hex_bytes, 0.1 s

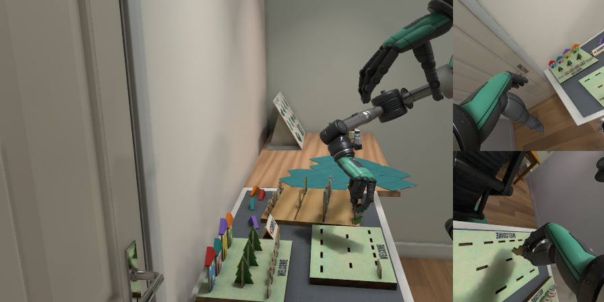R 340 476 1161, -17 97 -20, 64 -5 -77, 0, tips 15 40 124, 23 55 125, 6 55 125, -10 42 56, -22 42 50. L 296 115 779, 0 100 0, 98 0 -19, 96, tips 15 12 123, 21 -106 124, 4 -106 125, -13 -107 122, -28 -104 102. Base. Camera 621, -1 25 97, 100 4 0

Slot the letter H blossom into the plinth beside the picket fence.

7928BB88979D80F6ACFFF800800800800800800800800800800800800800800800800800800800800800000800800800800800800800800800800800800800800800800800800
